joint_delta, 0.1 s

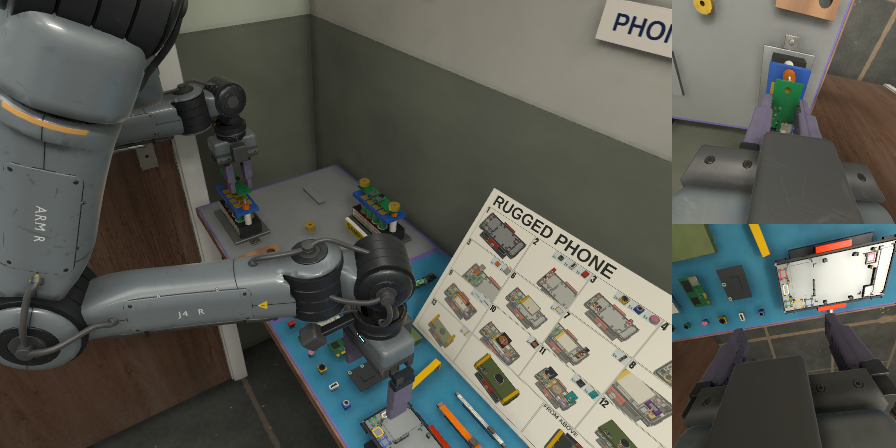R joints -29 -9 17 124 7 -94 -27, 239 -330 925, 0 0 -100, 0 -100 0, 94. L joints -29 0 0 125 7 -96 -97, 265 253 934, 0 -1 -100, -100 -1 0, 29. Torso joints 607. Base. Camera 0 -640 1497, 40 69 -60, 86 -51 -2

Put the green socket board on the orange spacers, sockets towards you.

R500500500500500500500500 L496499499501498501498495 B500500500
